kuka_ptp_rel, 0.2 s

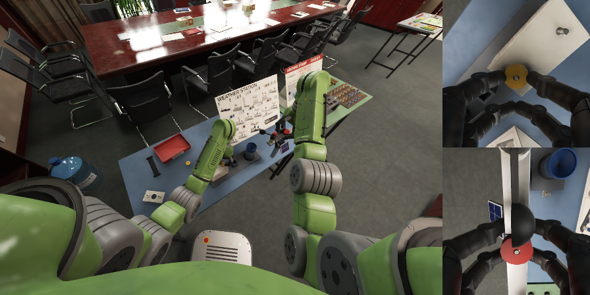R joints 6 12 82 20 119 149 75, 575 -246 273, 0 0 -100, 78 63 0, 16, tips 19 -15 145, 18 17 145, -18 17 145, -18 -16 145. L joints -22 4 35 75 119 150 42, 490 35 118, 0 0 -100, 14 99 0, 19, tips 18 17 147, 18 -18 146, -18 -6 142, -18 6 142. Torso joints 752. Base. Camera 106 7 808, 56 6 -83, 10 -99 0

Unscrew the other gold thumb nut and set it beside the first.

R: GRIP(1.7)
L: PTP_REL {A1 0.89, A2 0.97, A3 -3.84, A4 4.10, A5 -2.74, A6 3.23, A7 22.04}
L: GRIP(4.6)
